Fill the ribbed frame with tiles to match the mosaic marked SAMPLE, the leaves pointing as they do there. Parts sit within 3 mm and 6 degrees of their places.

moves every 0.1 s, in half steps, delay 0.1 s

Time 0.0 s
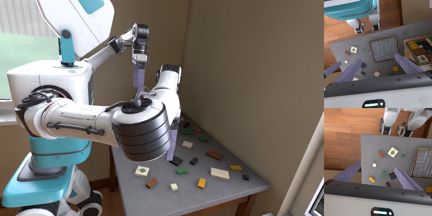C521 R507589392500600500472500596128e494532319 L474557466500600500471500596128e433510526

hold
B499500505
B496500519
B492500536
R498498503 B489500551
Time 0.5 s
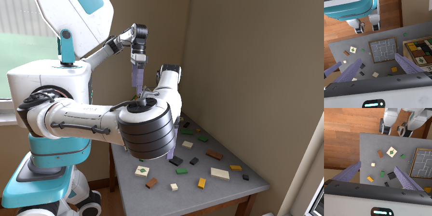C521 R507589395500600500468500595128e496532321 L470557468500600500468500595128e430510527

L496500502 B487499559
L499500502 B487499561
R500500500 B488499557
B490500548
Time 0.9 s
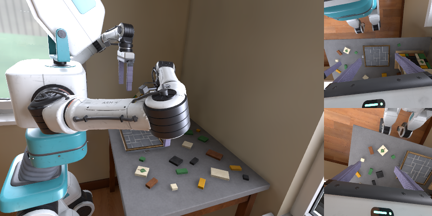C521 R502589413500600500451500587128e505532337 L453557478500600500451500587128e404510529

B493500533
R502502499 B497500515
R503502497 B501500509
L503500497 B507500518
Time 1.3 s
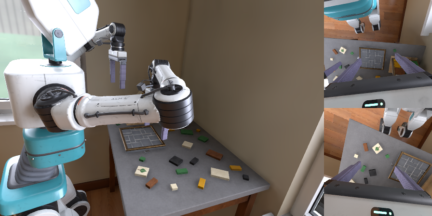C521 R499589422500600500444500583128e509532348 L445557482500600500444500583128e388510527

B512500535
B516501550
R500500503 L498500504 B519501560
B521501566
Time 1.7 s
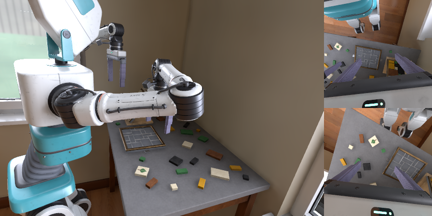C521 R501589438500600500434500575128e518532362 L440557491500600500434500575128e380510529

B522501567
B521501564
B519501557
B515501546
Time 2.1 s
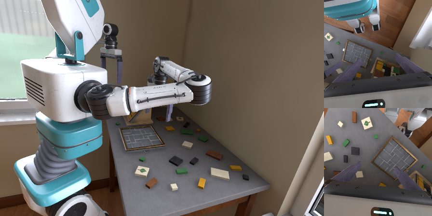C521 R500589466500600500421500561128e531532395 L429557506500600500420500561128e363510531

B510501532
L501500497 B505500516
R501500496
hold
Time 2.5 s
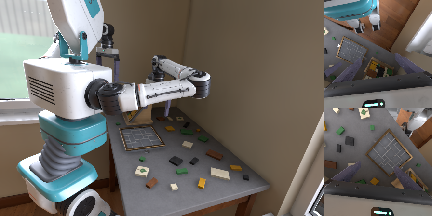C521 R498589477500600500416500554128e536532413 L424557511500600500416500554128e354510530

L502500499
hold
hold
hold
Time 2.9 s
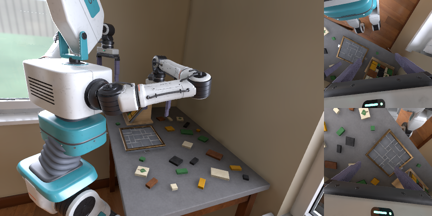C521 R498589476500600500416500554128e536532412 L424557511500600500416500554128e354510530

R503502497500500500460 L496502499
R516510489500500500460 L479508498
R531522477500502500460 L457516496
R555538459500504500460 L425526493
R574552445500504500460 L399536488
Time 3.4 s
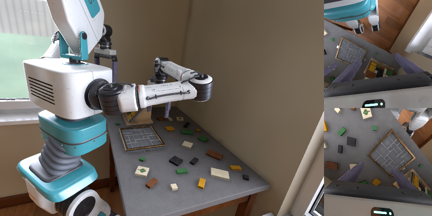C521 R502592474500600500416500555095e537534408 L419559510500600500416500554128e350511531

R580556439499506498460 L388540487
R580556439499506498460 L392538488
R580556439500504500460 L414530492
R580558439500504500468 L442520494
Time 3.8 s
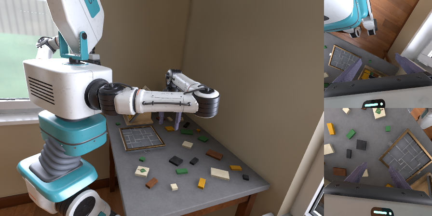C521 R519604461500600500418500558074e538543389 L396568508501600500416501554128e327522528

R582558439499506498500 L472510496
R583556441499506498500 L491504498
R581556441499504498500
R577554442499504498500
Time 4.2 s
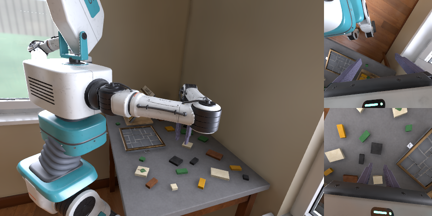C521 R534615449500600500420499561042e535548372 L388570507501600500416501554128e319526525

R561542453499504498500
R541528469500504500500
R521520486
R507514496
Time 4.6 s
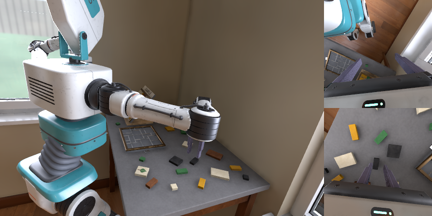C521 R550626437499600500422499563042e532549365 L388570507500600500416500554128e319526526

R502506499
hold
hold
R502516499
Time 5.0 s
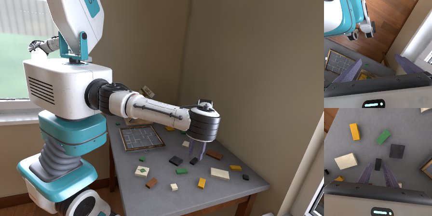C521 R551628437500600500423500563042e532549365 L388571507500600500416500554128e319526526

R504530499
R502528499
R500518500
R500510500
